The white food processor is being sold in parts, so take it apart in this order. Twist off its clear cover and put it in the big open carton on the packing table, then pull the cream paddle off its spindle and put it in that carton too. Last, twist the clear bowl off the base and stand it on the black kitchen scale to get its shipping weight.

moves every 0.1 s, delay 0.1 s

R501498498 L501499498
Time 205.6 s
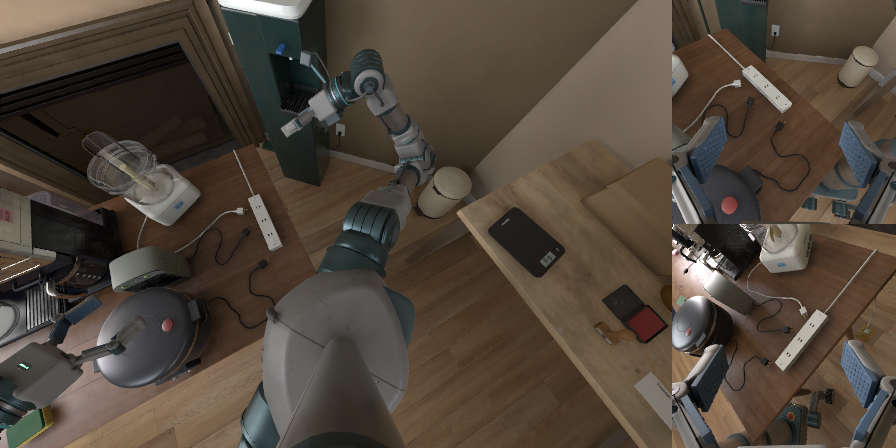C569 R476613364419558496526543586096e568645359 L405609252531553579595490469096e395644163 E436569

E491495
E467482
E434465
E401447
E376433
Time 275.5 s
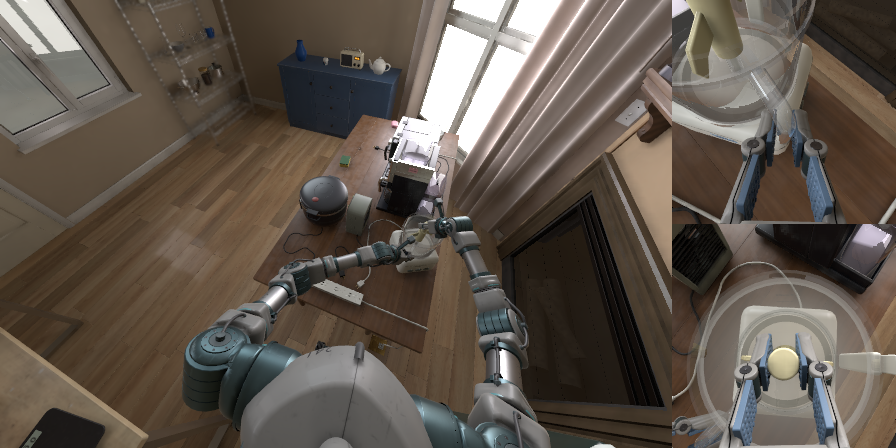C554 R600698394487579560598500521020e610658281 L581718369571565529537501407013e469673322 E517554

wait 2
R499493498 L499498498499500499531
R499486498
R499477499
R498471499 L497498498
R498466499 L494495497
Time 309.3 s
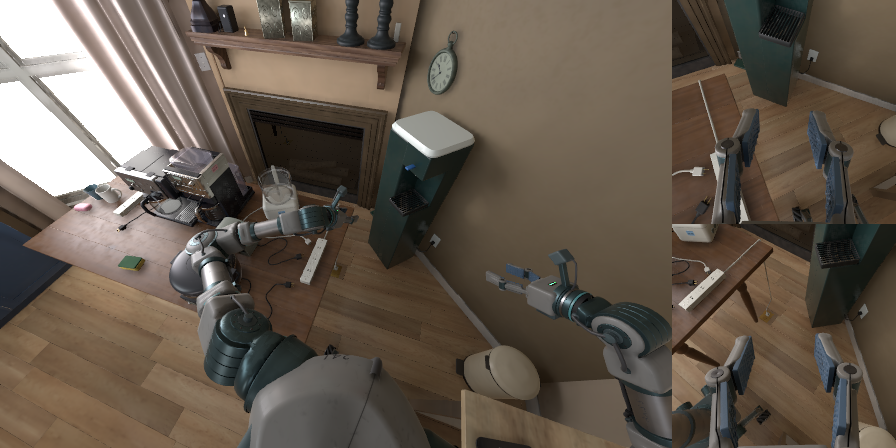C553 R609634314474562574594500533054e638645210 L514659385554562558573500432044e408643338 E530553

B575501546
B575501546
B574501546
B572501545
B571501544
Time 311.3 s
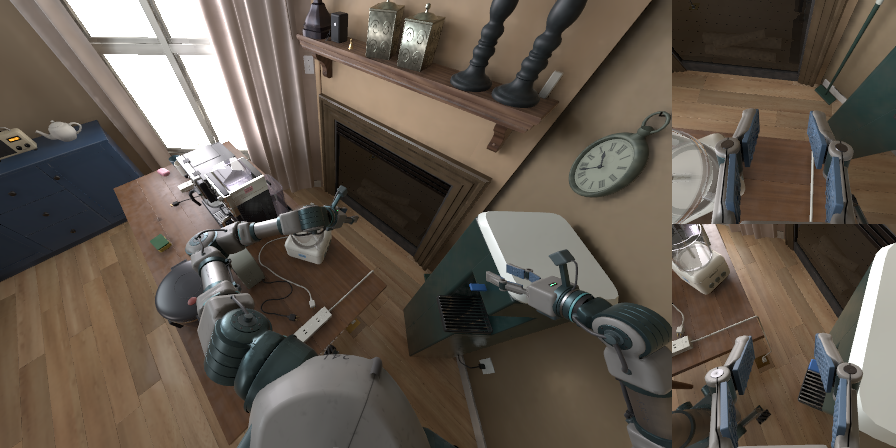C553 R609634313474562574594500533054e639645208 L515659384554562558573500432044e409642336 E530553

hold
hold
hold
hold
hold
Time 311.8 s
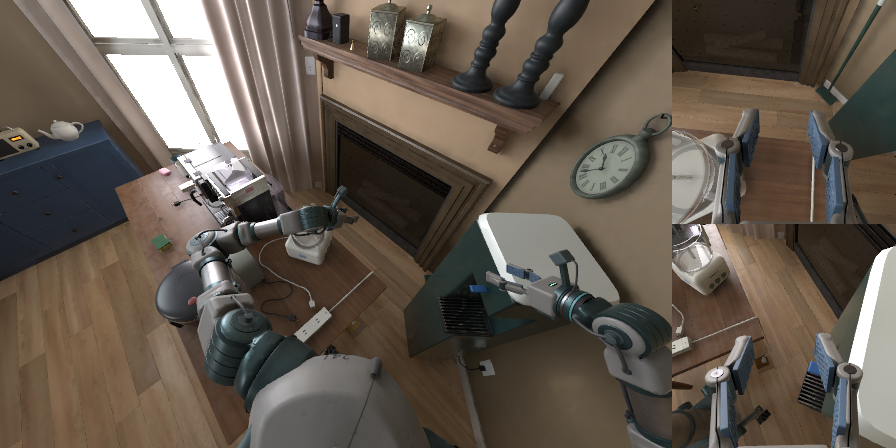C553 R610634314474562574594500533054e639645209 L515659385554562558573500432044e409643337 E530553

L495500502
L488502505499500501497
L478505510
L469509516498500502500
L461512520497500502500
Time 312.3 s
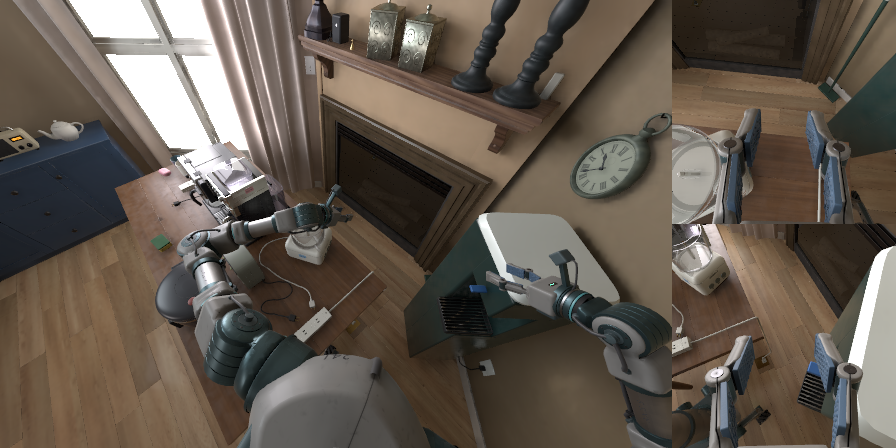C553 R610634314474562574594500533054e639645209 L506662390552564556573500432041e403638334 E530553

L456513524497500502500
L454514525497500503500
L453515525497500503500
L453515525497500503500
L453514525497500503500
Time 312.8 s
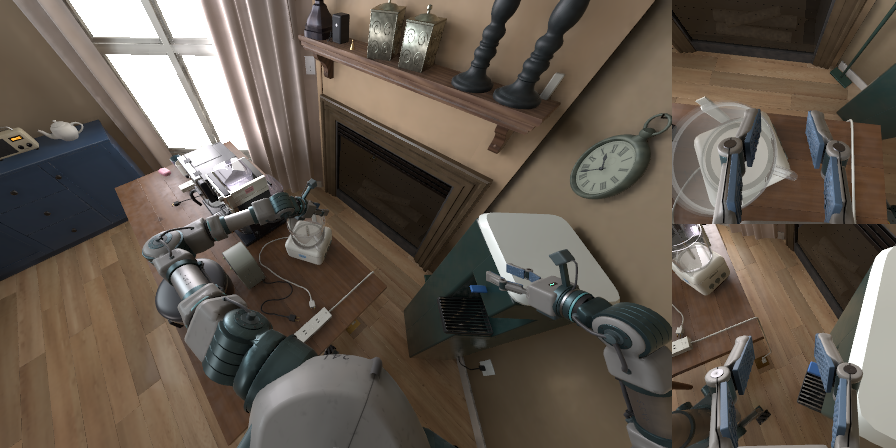C553 R610634314474562574594500533054e639645209 L482670403550569552573499432041e392627325 E530553

L454514525497500503500
L454515525497500504500
L455515525498499504500
L457515524498499503500
L465517522498500503500
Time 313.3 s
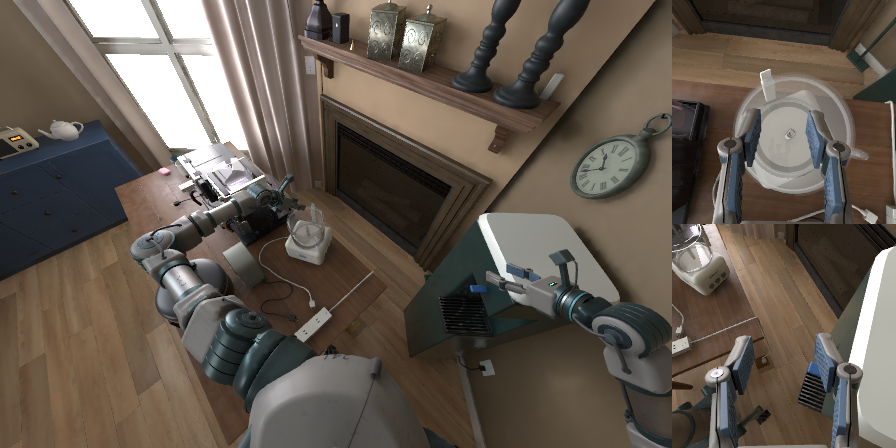C553 R610634314474562574594500533054e640645209 L458679417546574549573500432041e391626324 E530553

L474519520498500502500
L486520516499500502500
L496518511
L503513507
L504508503
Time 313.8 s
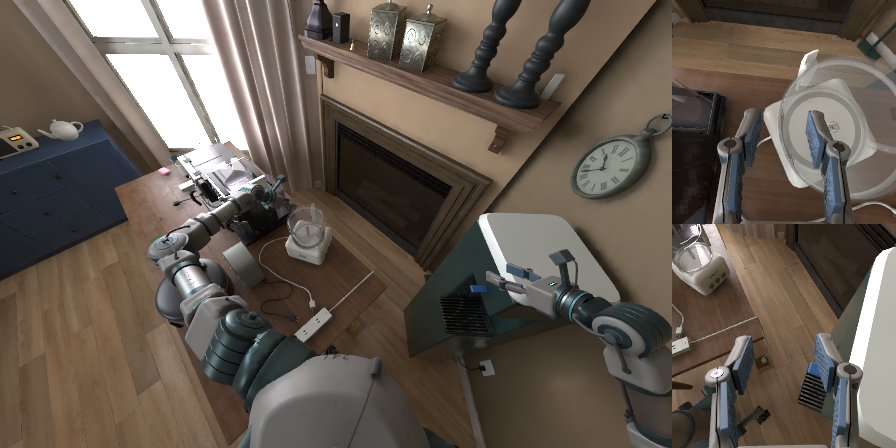C553 R610634314474562574594500533054e640645208 L451689426544576547573500432041e396634327 E530553

hold
L501499498
hold
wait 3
L501497498
hold
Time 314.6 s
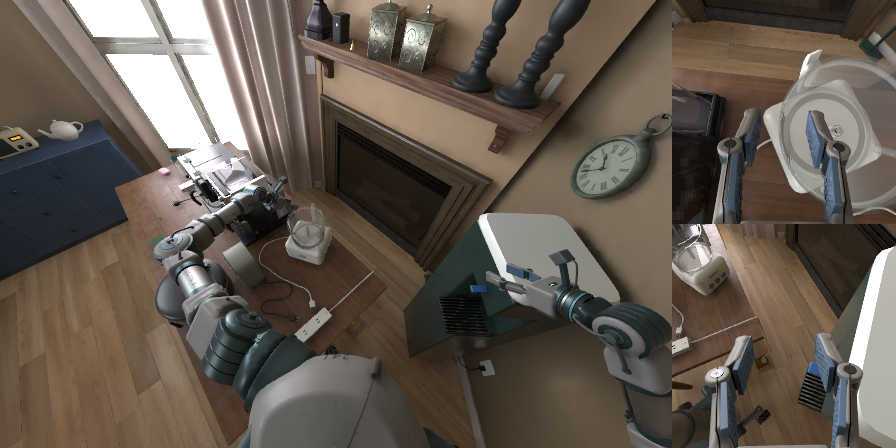C553 R610634314474562574594500533054e640645208 L452690426544577547573500432041e396635328 E530553

hold
hold
L502504500
L503510501
L504517502
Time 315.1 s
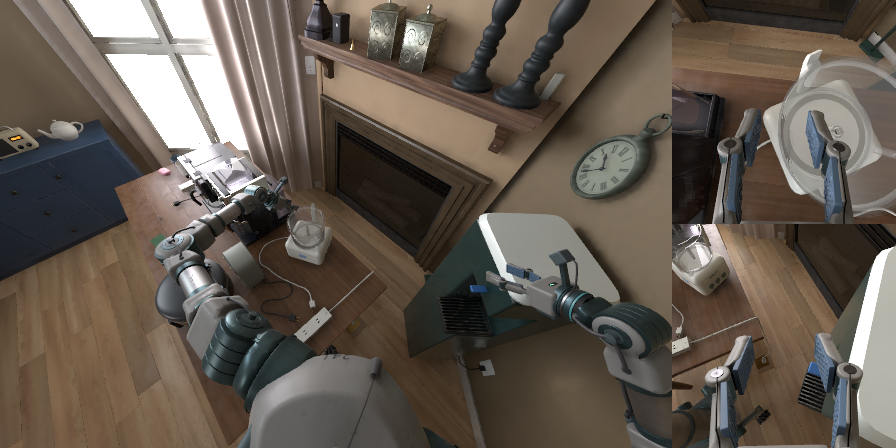C553 R610633314474562574594500533054e640645209 L452693427544576547573500432041e398636328 E530553

L504521503
L504523503
L504521502
L504516501
L502511501
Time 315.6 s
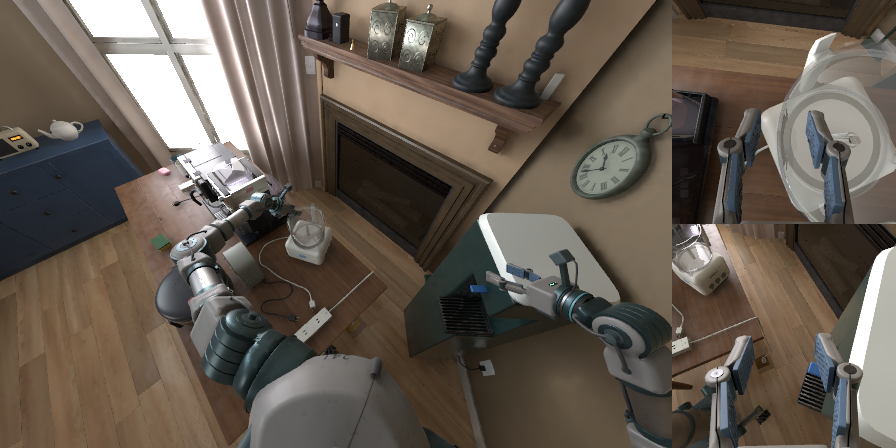C553 R610634314474562574594500533054e640645208 L454705429544577547573500432041e402643330 E530553

L501505500e505502504
hold
hold
L501498498500500500460
L500498498
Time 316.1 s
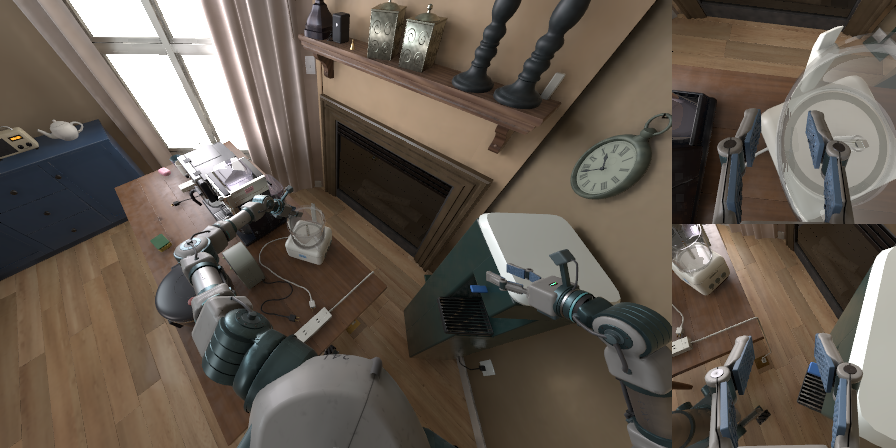C553 R610633314474562574594500533054e640645209 L454706429544577547573500432041e403643331 E530553

hold
hold
hold
hold
hold
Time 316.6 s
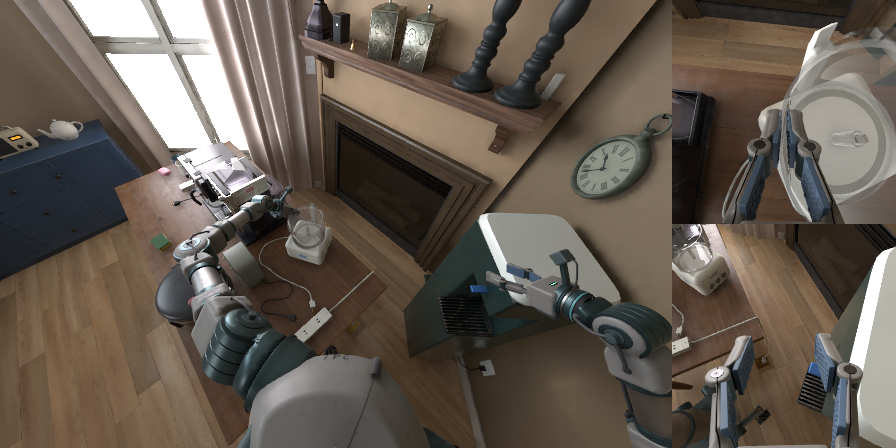C553 R610633314474562574594500533054e640645209 L454706429545576546572499431005e404643331 E530553

hold
L502497500501496501500
L501497498501494501500
L500497497501492501500
L499497496501490501500
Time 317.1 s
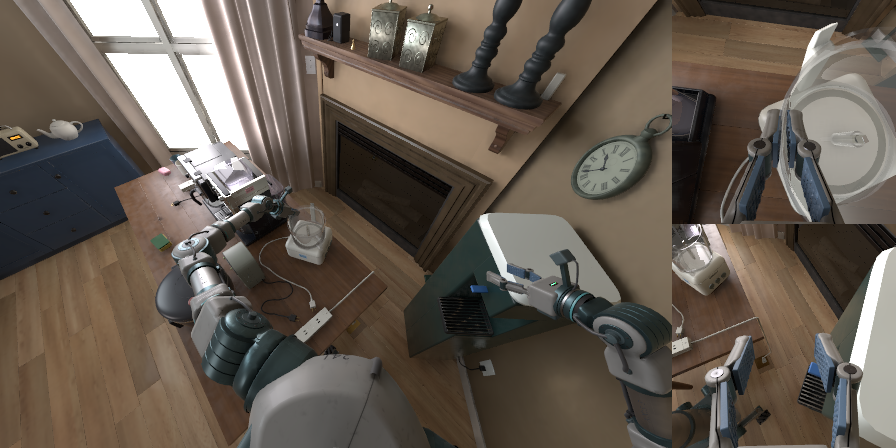C553 R610633314474562574594500533054e641645208 L454706428543576548575499434005e402642330 E530553

L499497495501489501500
L498497494500488501500
L498498493500486501500
L498498492500485501500
L498498491500484501500
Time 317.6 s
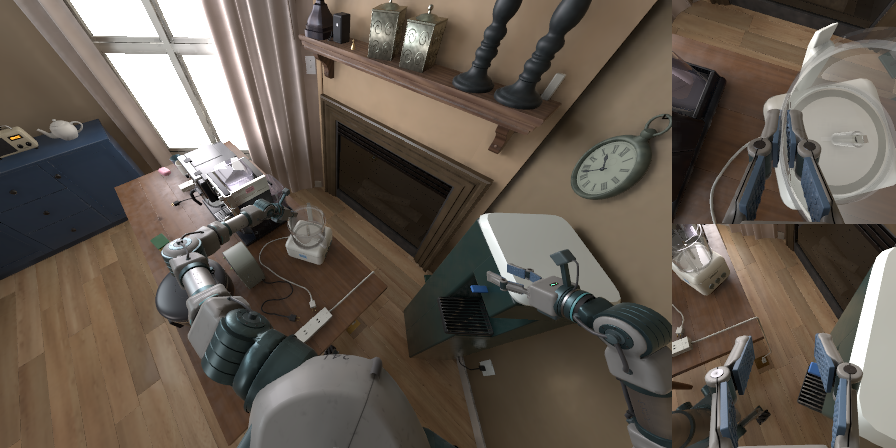C553 R611633314474562574594500533054e641645209 L451706425532576556587499451005e398638328 E530553

L498498491500484501500
L499498491500484501500
L500498491500484501500
L500498490500484501500
L501498490500484501500
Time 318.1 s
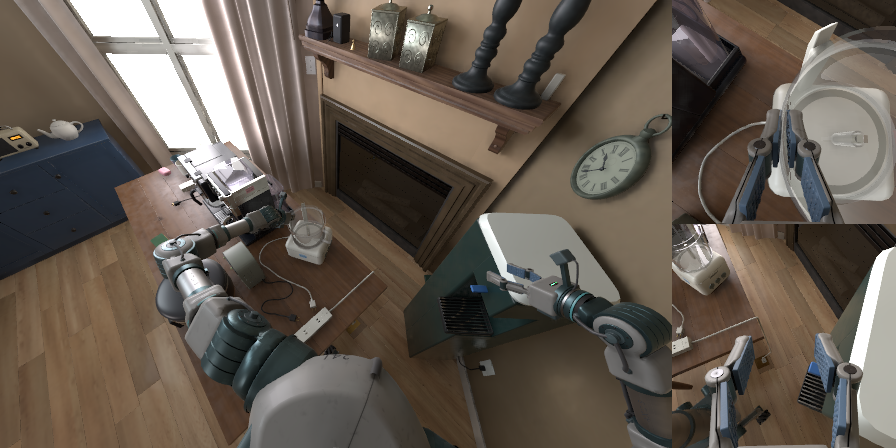C553 R611633314474562574594500533054e641645209 L449706420515576563597499477005e396637326 E530553

L501498491500485501500
L502498491499485501500
L502497490500484501500
L502497490500483501500
L502498490500484500500
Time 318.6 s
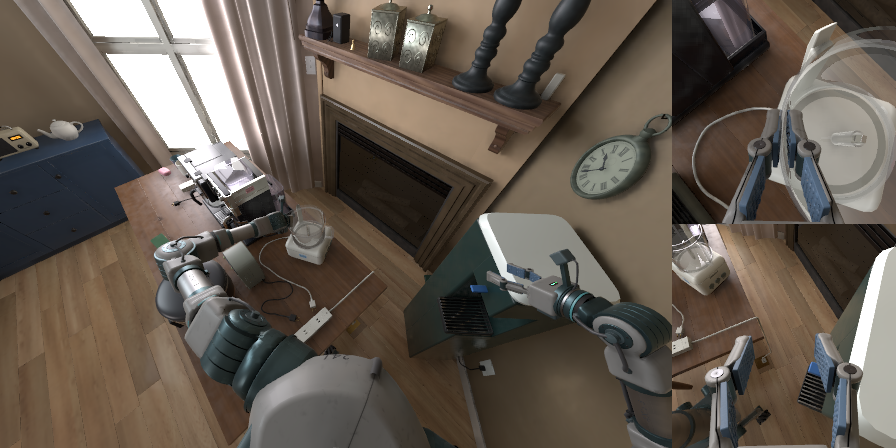C553 R610633314474562574594500533054e640645209 L448706415498577564600500504005e396639326 E530553

L502499490500485500500
L502499493500488500500
L502499496500493500500
L501496498500496500500
L501492499
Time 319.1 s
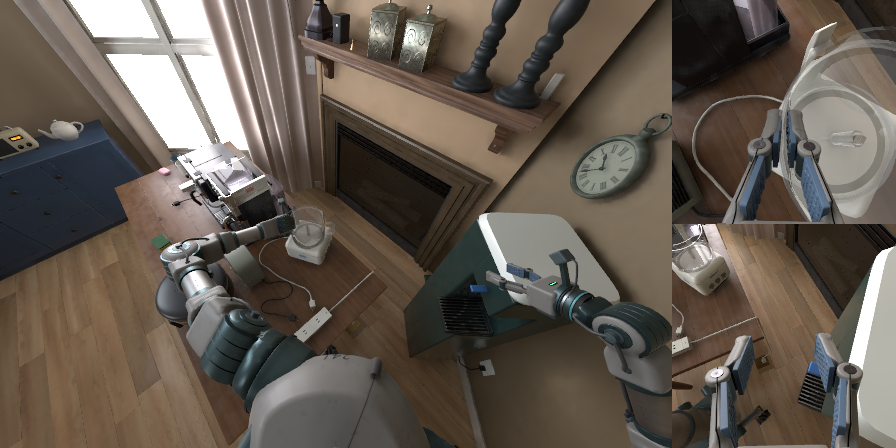C553 R610633314474562574594500533054e640645209 L448706411487577563598500520005e397641326 E530553

L501487500
L501485499
L500485498
L500488499
L500492499
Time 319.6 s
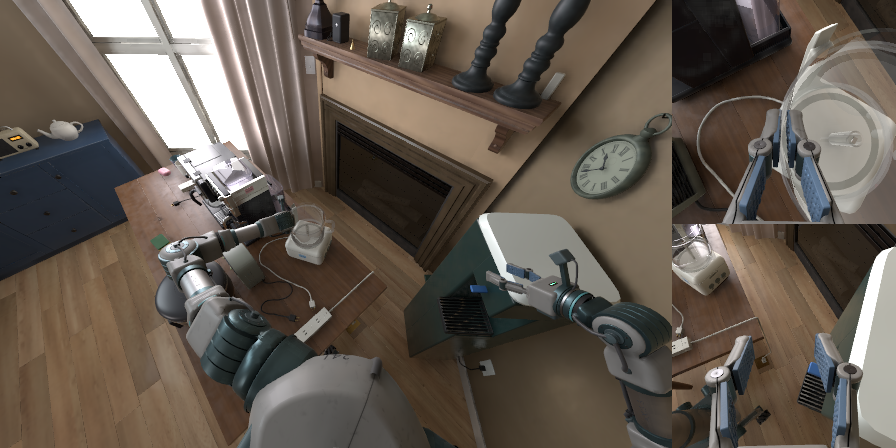C553 R610633314474562574594500533054e640645209 L448701411486577562598501521005e396639326 E530553

hold
hold
L500491499
L500484499
L500474498
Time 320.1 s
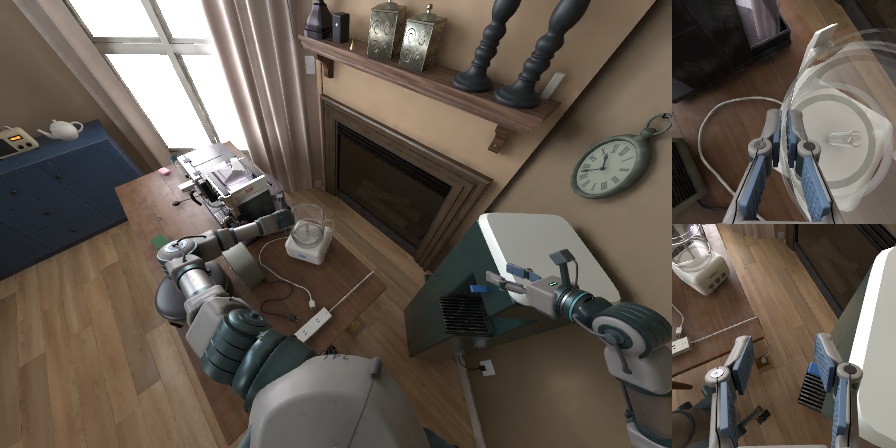C553 R610633314474562574594500533054e640645209 L448698411487577562598501520005e396638326 E530553

L500468498
L501462498
L503462497501501500500
L511468494501504500500
L521475489501509499500
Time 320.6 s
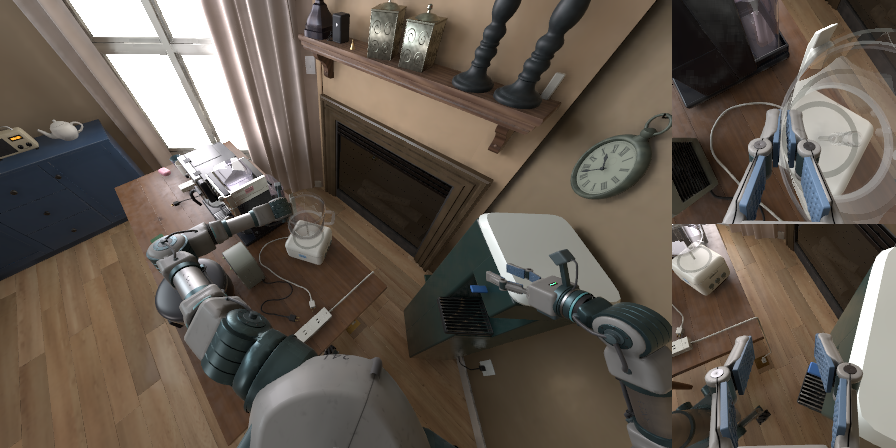C553 R610633314474562574594500533054e640645209 L450681410487577562598501518004e394632326 E530553

L533482484501513498500
L541488479501516499500
L545492477501518499500
L545492477500519499500e507506506
L545491477500519498500
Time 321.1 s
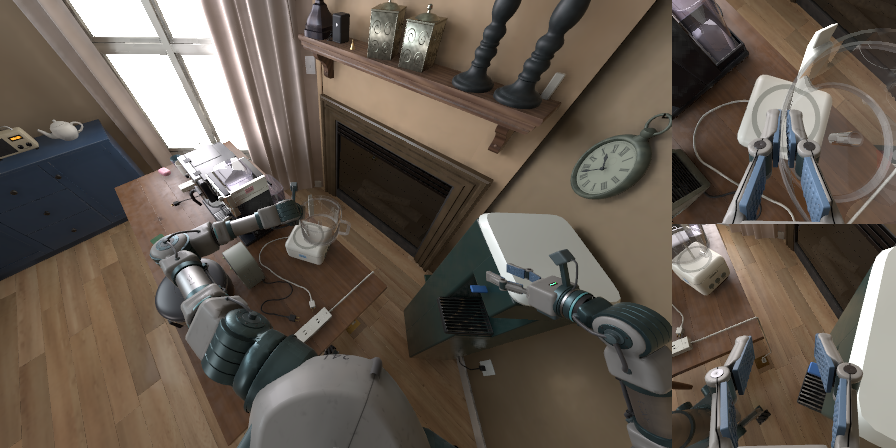C553 R610633314474562574594500533054e640645209 L470676401506577564599502488004e396634328 E530553

L545491477500519498500
L544492477500519499500
L544491477500519499500
L545491477500519498500
L545491477500518498500
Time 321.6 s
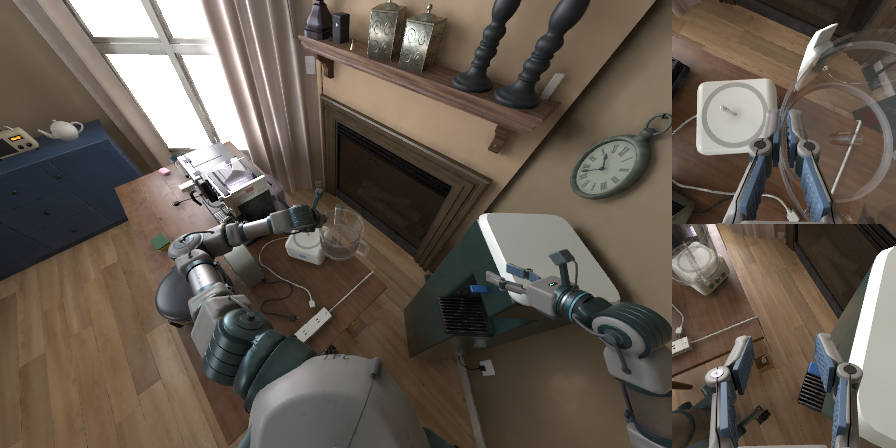C553 R610634314474562574594500533054e640645209 L494673389528577557589501454004e404640333 E530553

L544491477500518498500
L544491477500519498500
L544492477500519499500e525511513
L543491477500518499500e527509514
L543491477499518499500e529507514
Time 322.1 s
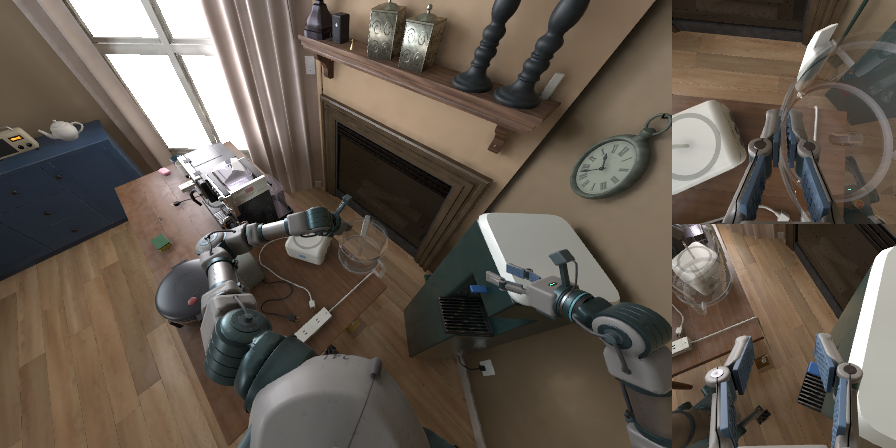C553 R610634314474562574594500533054e639645209 L518670378546577544568502426004e417647340 E530553

L543492477499519498500
L543491477500519498500
L542492477500518499500
L541492477499518499500
L539492479499517499500
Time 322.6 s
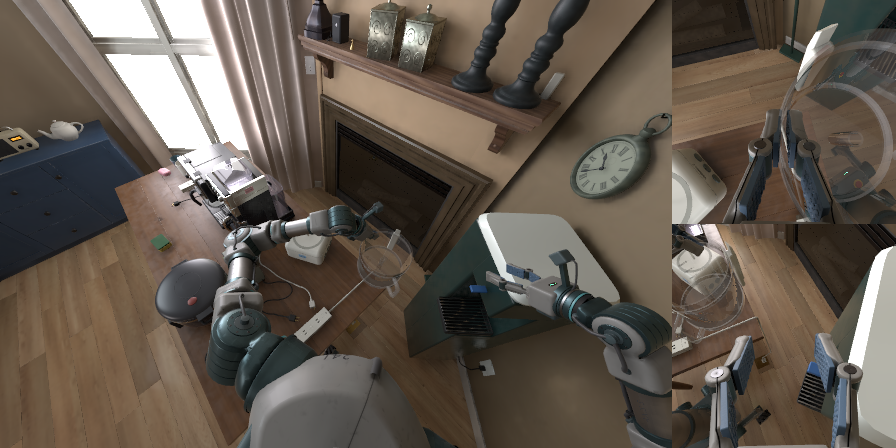C553 R610634314474562574594500533054e639645209 L541667366558577525538501408004e434650346 E530553

L529493484499513499500
L518494489499508499500
L507496493
hold
L497497499499500499500
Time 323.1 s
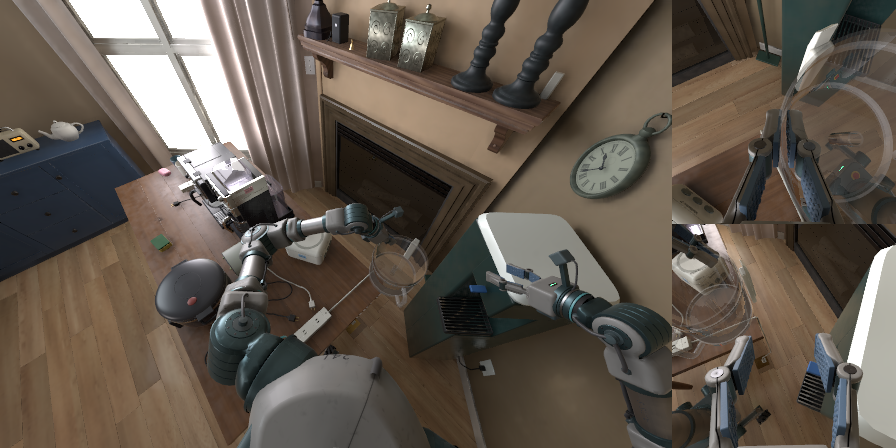C553 R609634313474562574594500533054e639645209 L551665361561577517525501403005e442651348 E530553

hold
L498498500 E498501
L499498499499500499500 E481507
E452518
E419530
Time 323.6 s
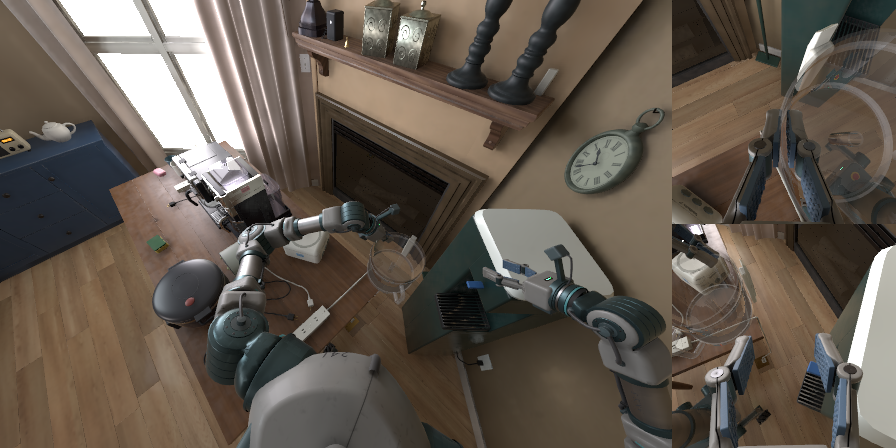C555 R604633321469562572592500540054e640644218 L542665365561577521532501405005e434651344 E526554

L498498499 E395538
E388541
E401536
L499497498499500499500 E432525
L499497498
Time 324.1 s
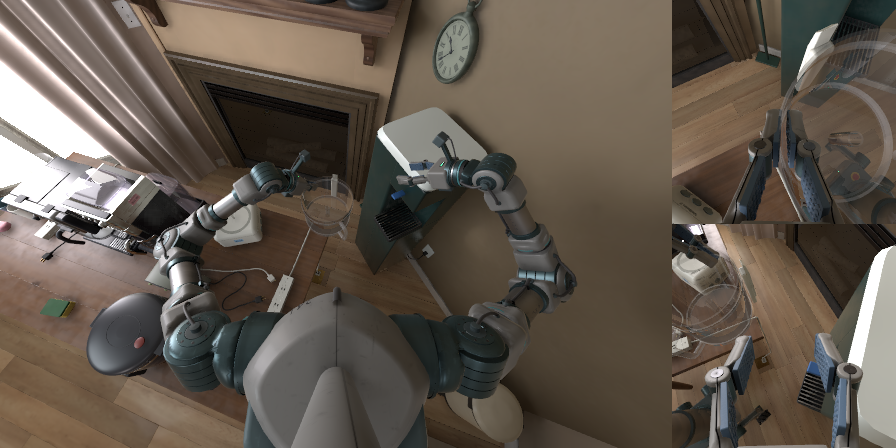C565 R547630362437562547560500580054e630641291 L472662370543577548575500433005e389648298 E497565

hold
hold
hold
hold
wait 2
B497500497
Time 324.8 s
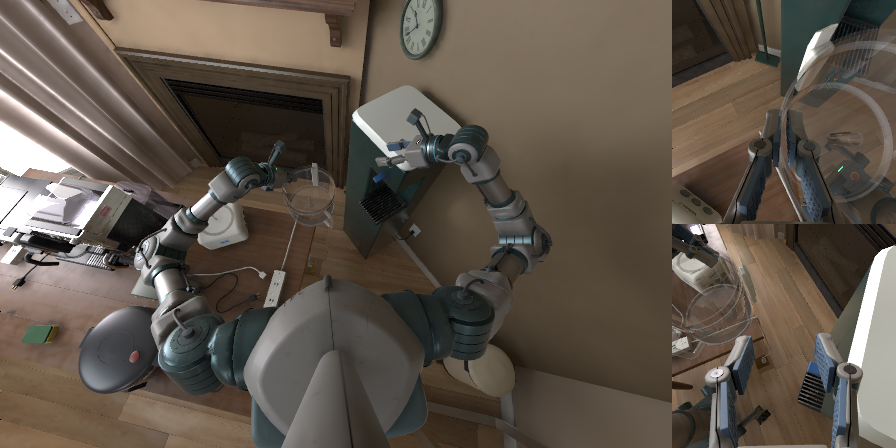C567 R541630365435562544556500583054e627641298 L465662368540577550578500437005e386648292 E494566

B491500491
B483500484
B474500476
B465501467
B458501460
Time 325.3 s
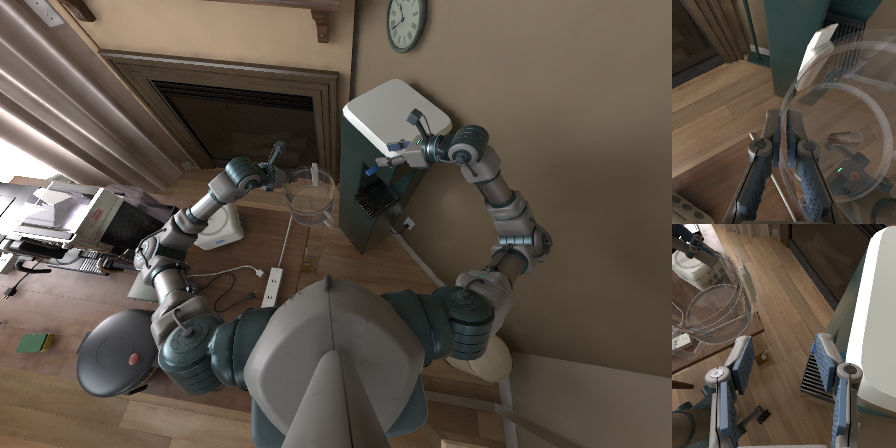C567 R541630364435562544556500583054e627641296 L465662367540577550578500437005e386647291 E494566

B451502454
B445502448
B440503443
B436503439
B432503436
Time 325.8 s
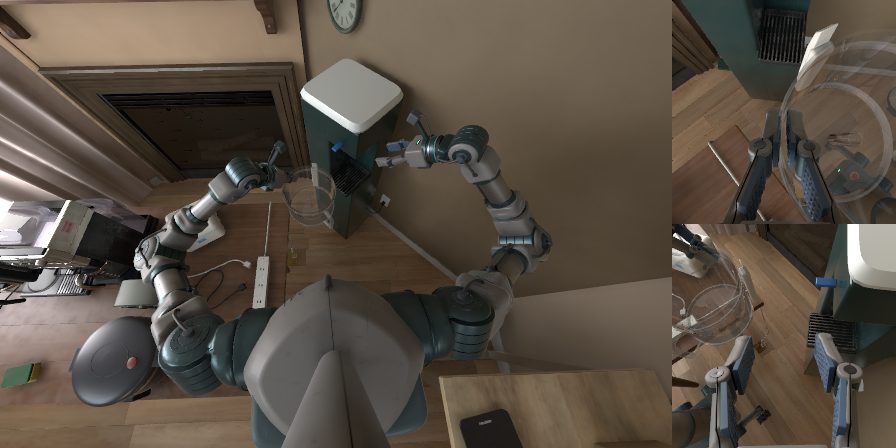C567 R540630364434562544556500583054e626641297 L464662368540577550578500437005e385647291 E494566

B430504434
B429504433
B429504432
B430504433
B432504435
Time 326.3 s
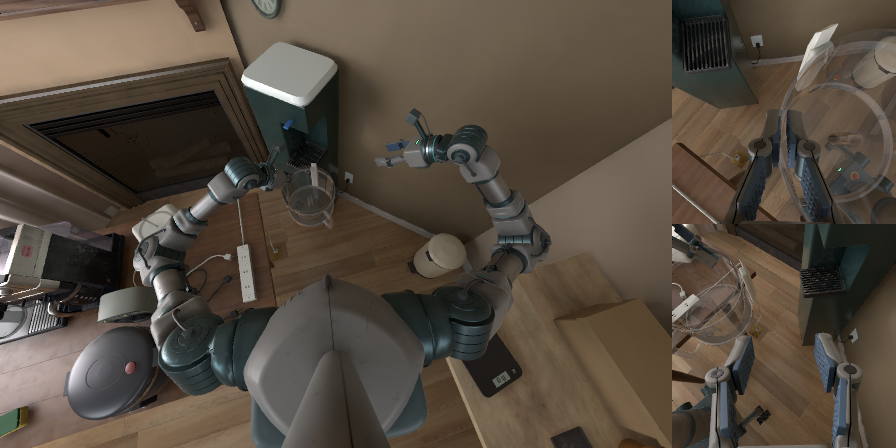C567 R540630365434561544556500583054e625641299 L464662368540577550578501437005e384648292 E494566

B434503437
B438503441
B443502446
B449502451
B456501457
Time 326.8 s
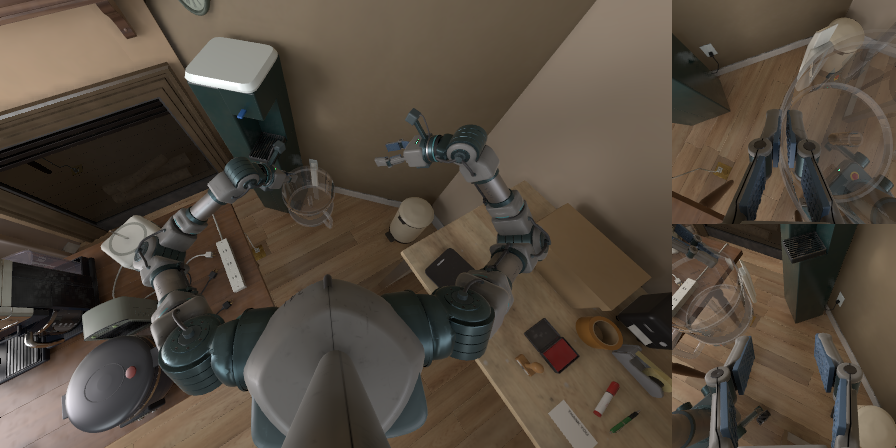C566 R540630365434561544556500583054e625641300 L464662369540577550578501437005e384648293 E494566

B463501464
B470501472
B478500480
B487500488
B495499494
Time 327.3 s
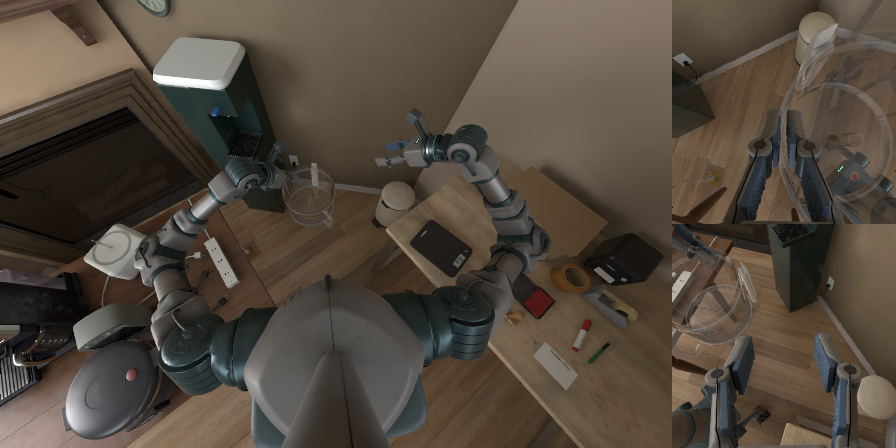C566 R540630365435561544556500583054e626641300 L464662369540577550578501437005e385648294 E494566

B500497491
B501492481
B500487468
B499481456
B498477445
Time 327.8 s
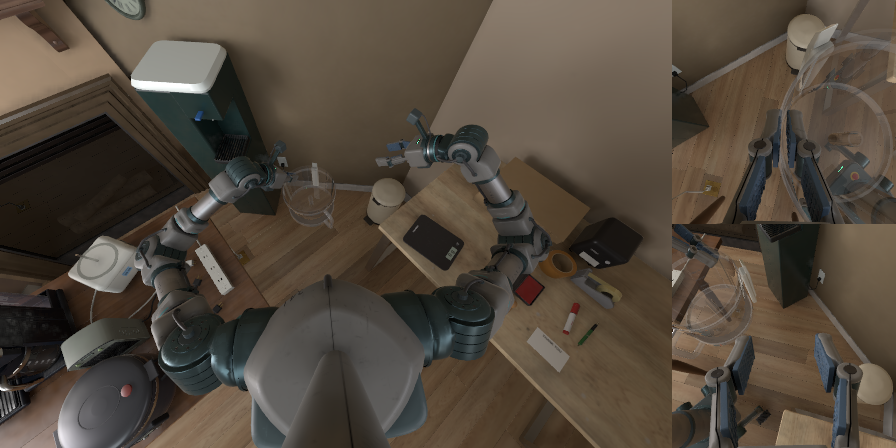C567 R542630365435562544556500583054e631641298 L467662368541576550578500437005e390648292 E494566

B497473436
B497471430
B497470425
B497470423
B497470424
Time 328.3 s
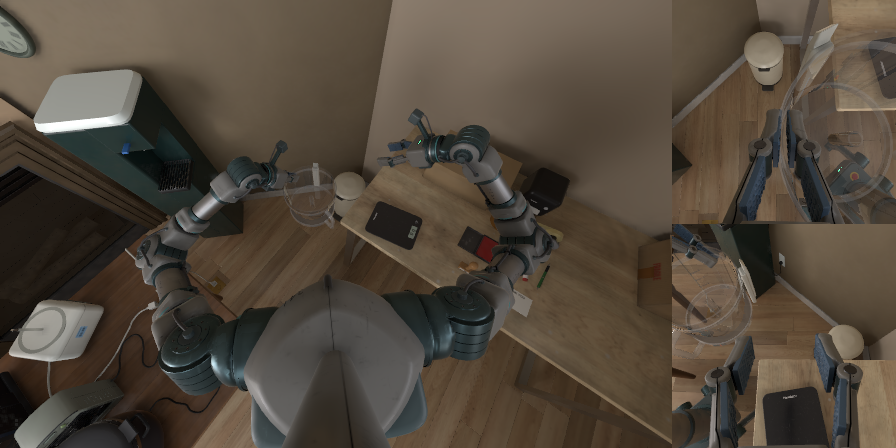C567 R541630364434562544556500583054e627641297 L465662368540577550578500437005e386648292 E494566

B497471427
B497473432
B497476440
B498479449
B499483460
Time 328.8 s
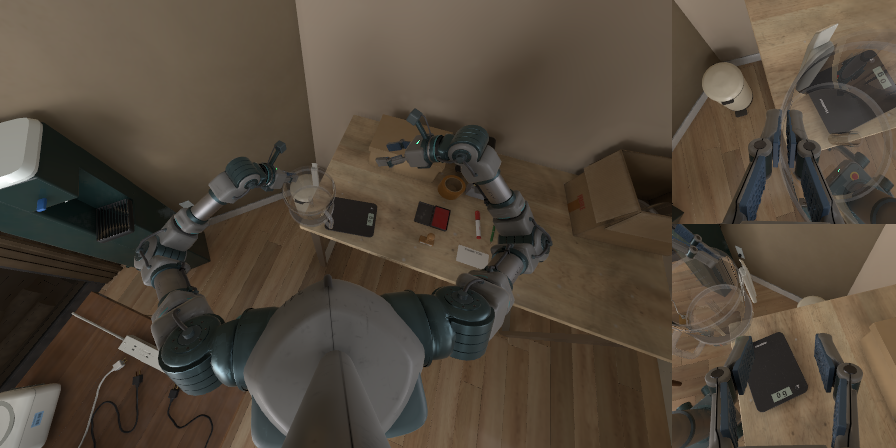C567 R540630364434561544556500583054e625641298 L464662368540577550578501437005e384648292 E494566

B500489472
B500495486
hold
hold
hold
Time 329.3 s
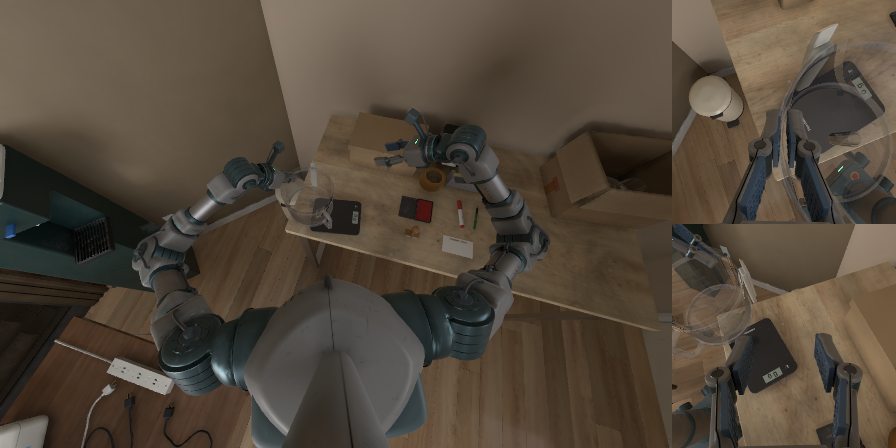C567 R539630364435562544556500583054e624641299 L463662368540577550578500437005e383648291 E494566

hold
hold
hold
hold
hold
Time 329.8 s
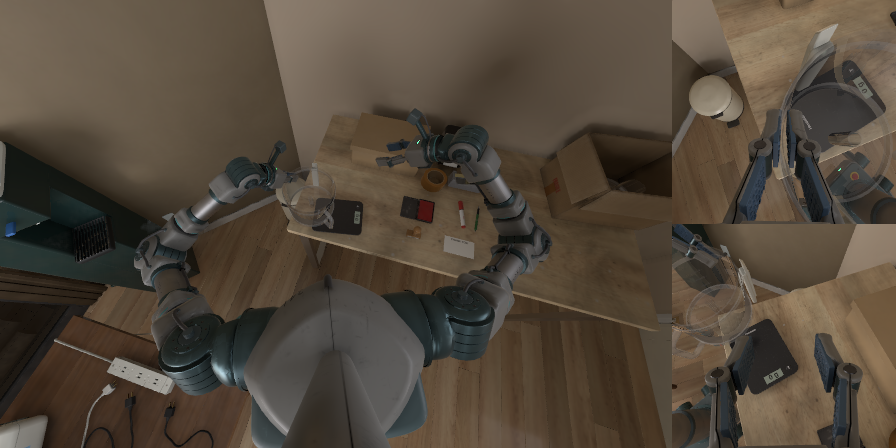C567 R541630365435562544556500583054e627641298 L465662368540577550578500437005e386648292 E494566

hold
L500498499
L504503501
L511509503500500498500
L522517507500500497500
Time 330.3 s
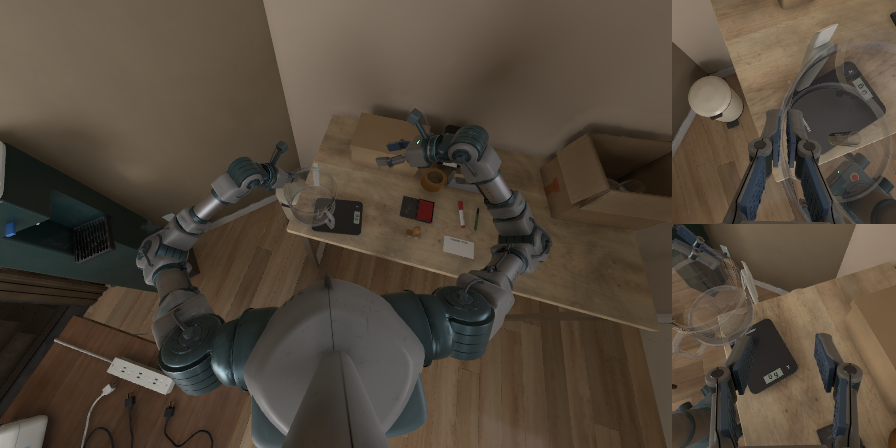C567 R541630365435562544556500583054e627641298 L468664369540576550578500437005e388649294 E494566

L531524512500500496500
L535528513499500496500
L534527513
L526521509500500497500
L516512505
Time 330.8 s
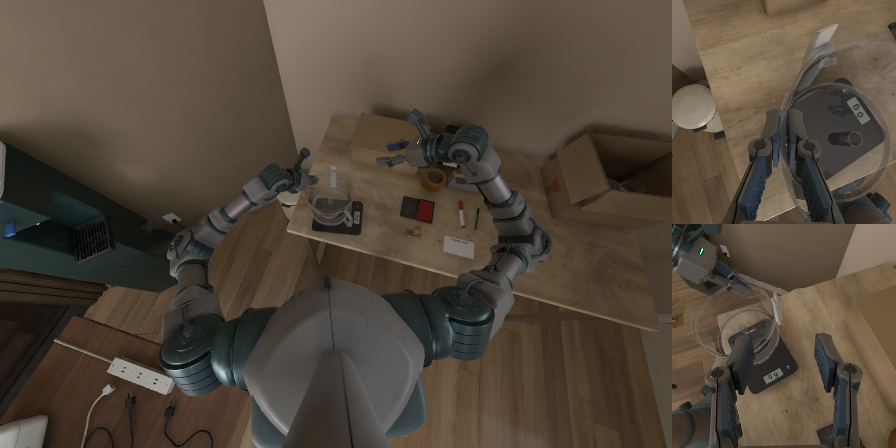C567 R541630365435562544556500583054e626641298 L484679376543575551578497438005e401658299 E494566

L506504501
L501499498
hold
hold
hold
hold
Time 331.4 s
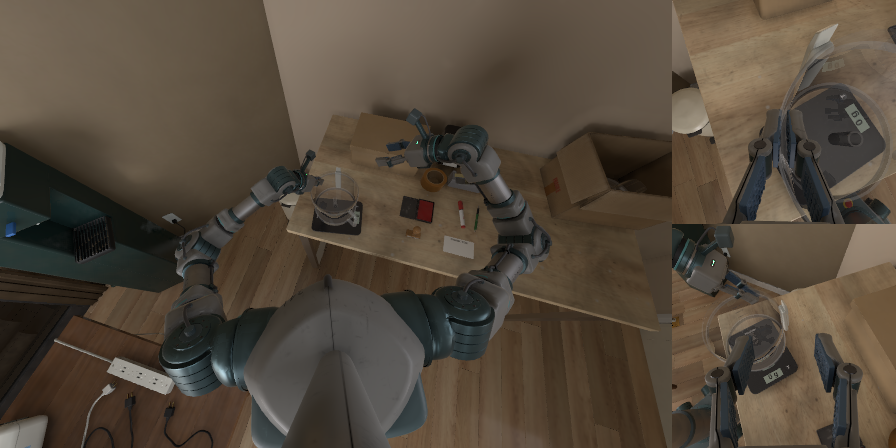C567 R540630365435562544556500583054e626641298 L486681377544574551578497438005e402659299 E494566

L498497498
hold
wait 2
L498501499
L497506499
L497514499
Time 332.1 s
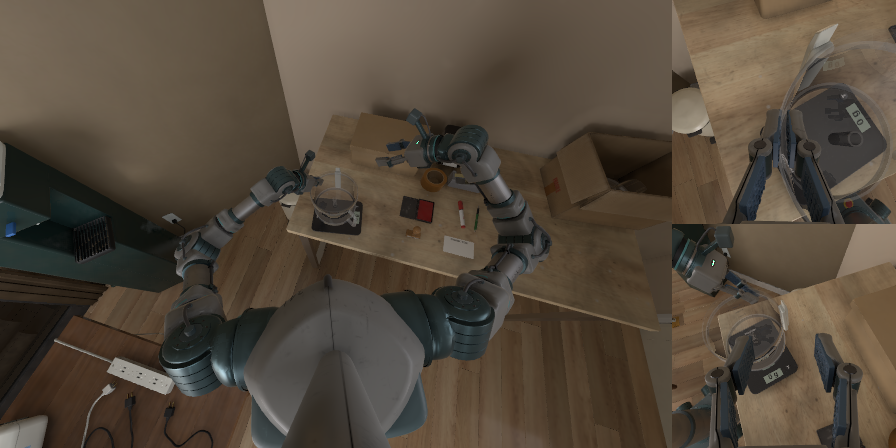C567 R540630365435562544556500583054e626641298 L485682377544574551578497438005e402660299 E494566

L497521499
L498524498
L499523498
L499518498
L499513498
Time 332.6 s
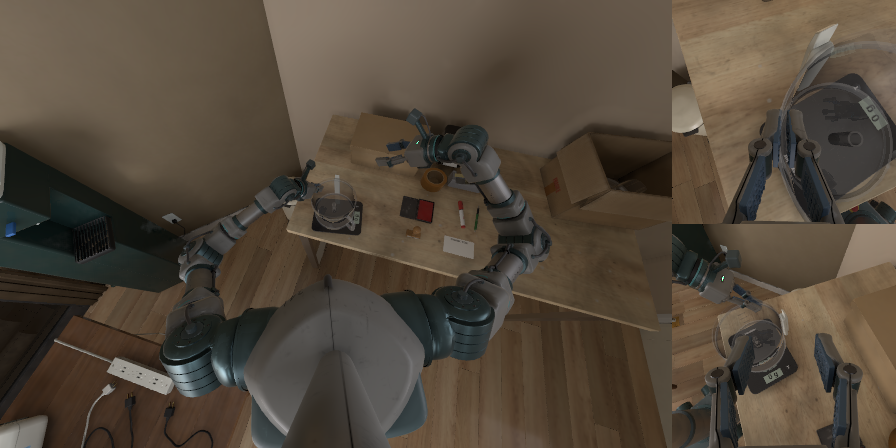C567 R541630365435562544556500583054e626641298 L485695378544574551578497438005e403664295 E494566

L499510498
L499508498
L499505498
L499502498
hold
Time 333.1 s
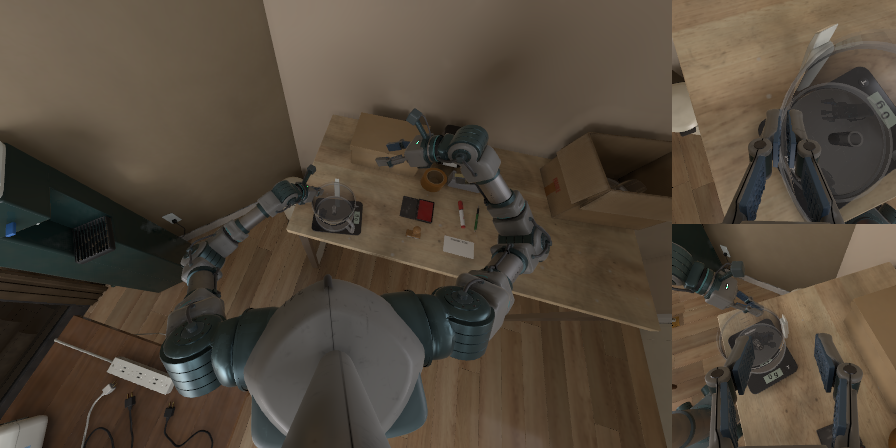C567 R541630365435562544556500583054e626641298 L485700378544574551578497438005e404666294 E494566

hold
L499501498
L499503498
hold
hold
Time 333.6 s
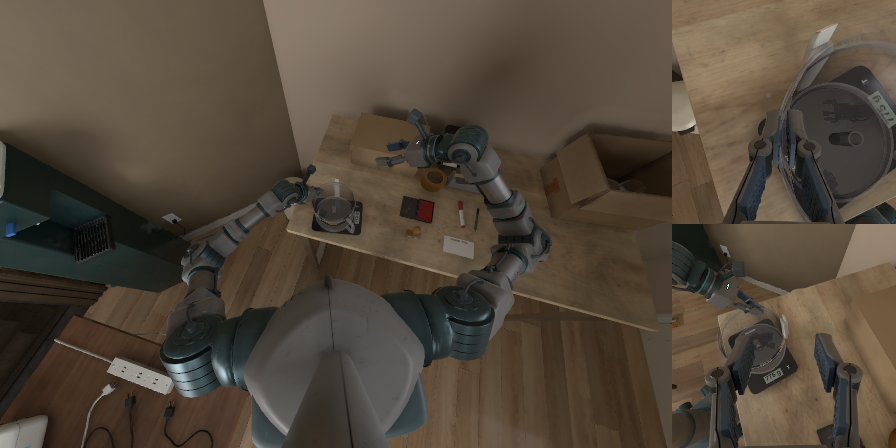C567 R541630365435562544556500583054e626641298 L485700378544575550578496438004e404666295 E494566

L500503498501500500536
hold
hold
hold
L499498498501500499500
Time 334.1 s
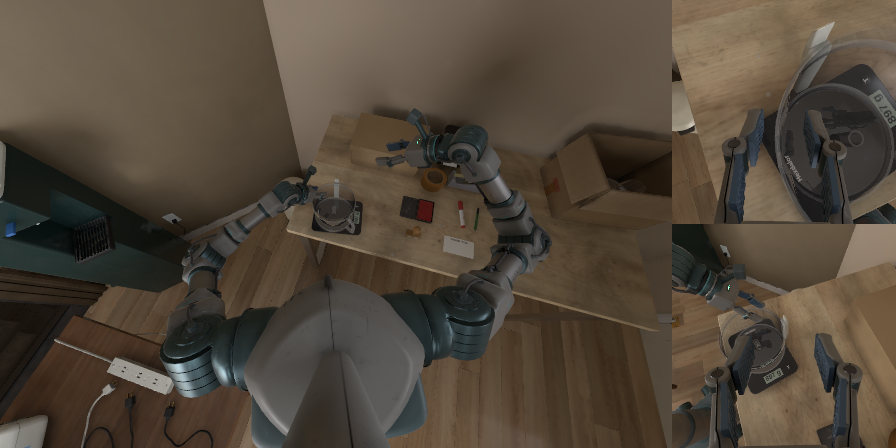C567 R540630365435562544556500583054e626641298 L485701378544575550578496438042e404667294 E494566

hold
L499498499
L499494499
L499488499
L498479499
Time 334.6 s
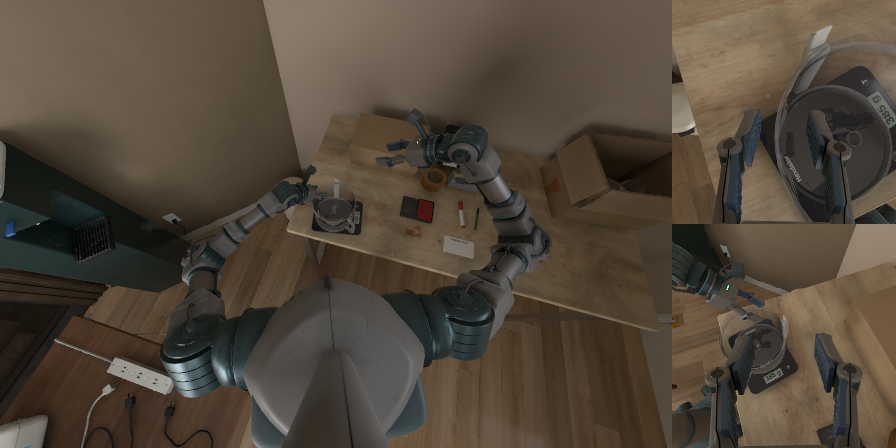C567 R540630365435562544556500583054e626641298 L485699378544574551578496437042e404666294 E494566

L497472497500500500540
L493468492500500500540
R499498498500500500540 L488468485500500500540
R499498498500500500540 L480469475500500500537
R499498498500500500538 L474471467
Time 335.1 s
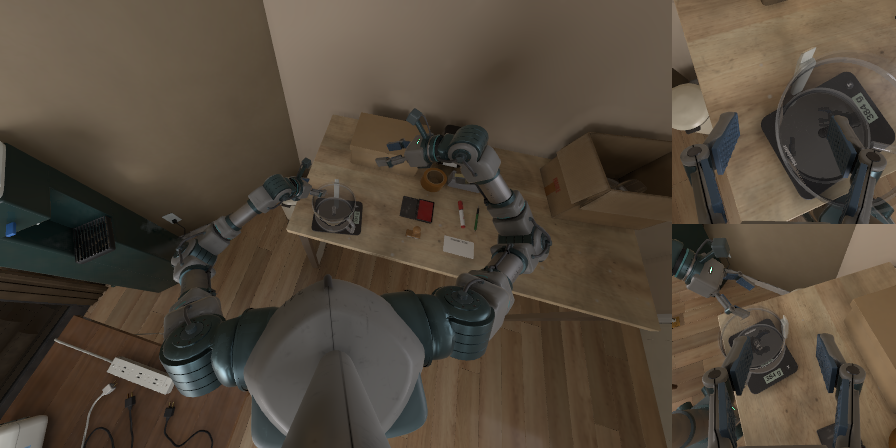C567 R540630365434561544556500583071e626641298 L480684372544574551578497438096e396661293 E494566

L471474464
L472476465
L479482473
R499499499 L486488482e485489490
L493494491
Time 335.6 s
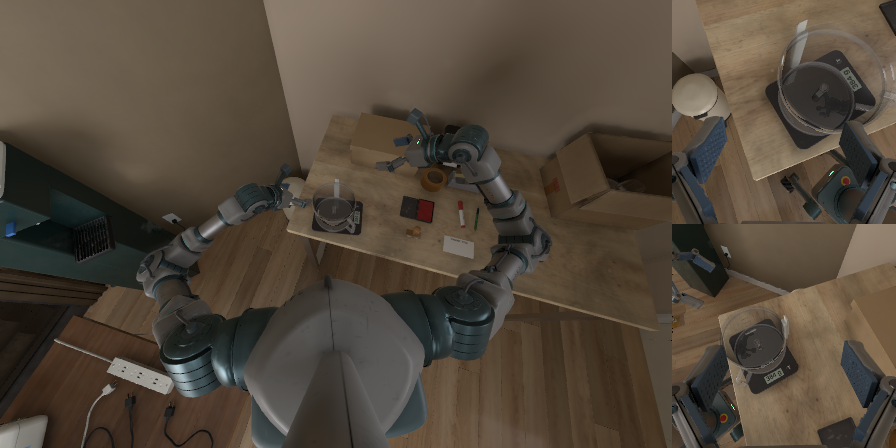C566 R541630365434561544556500583095e627641298 L468673357544574551578497438096e383655284 E494566

hold
L500499499
hold
hold
hold
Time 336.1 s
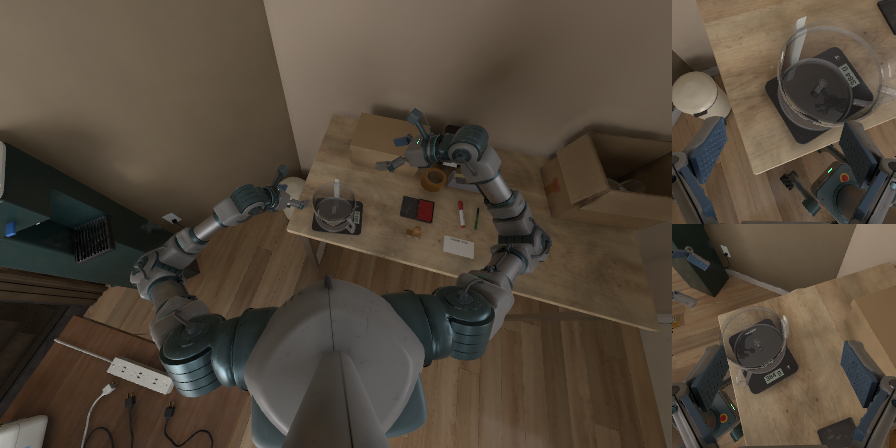C567 R541630365434562544556500583095e627641298 L468673357544574551578496438096e382654283 E494566

R499498498
R499498498
hold
hold
hold
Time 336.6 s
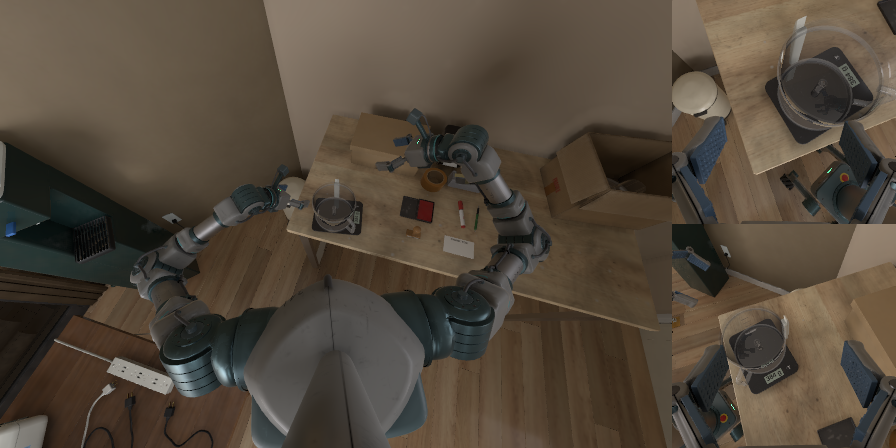C567 R541630365434562544556500583095e627641298 L468673357544574551578496438096e382654283 E494566

done
